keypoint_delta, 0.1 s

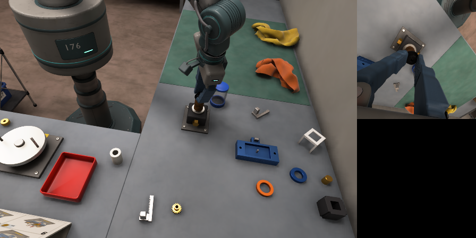R 96 466 503, -4 98 17, -20 -18 96, 22. Camera 1390, 5 77 64, 100 -6 0

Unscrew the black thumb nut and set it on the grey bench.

R503500502497498503478500485
